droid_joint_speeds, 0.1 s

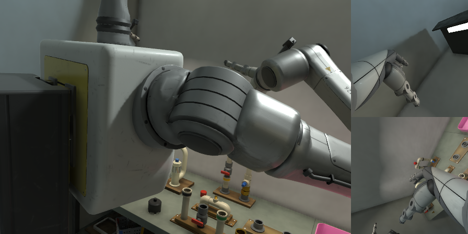R joints 52 49 -20 134 -115 63 -23, 477 9 583, 11 99 13, 74 0 -67, 104, tips 9 -10 133, 26 112 135, 7 113 135, -11 43 72. L joints 13 66 15 139 -24 -104 118, 427 585 710, 86 51 0, 47 -79 -39, 73, tips 9 10 133, 17 -111 135, 6 -47 80, -11 -44 71. Torso joints 860. Base. Camera -203 -483 633, 65 72 -23, 75 -65 9

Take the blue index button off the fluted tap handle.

[-0.31, 0.05, -0.40, -0.14, 1.15, -0.99, 1.07, 0.00, 0.000, 0.000, 0.000, 0.000, 0.000, 0.000, 0.000, 0.000, 0.000, 0.000, 0.000, 0.000, 0.01, 0.00, 0.00, 0.00, 0.00, -0.01, 0.00, 0.30, 0.000, 0.000, 0.000, 0.000, 0.000, 0.000, 0.000, 0.000, 0.000, 0.000, 0.000, 0.000, -0.002, 0.000, 0.000, 0.00]
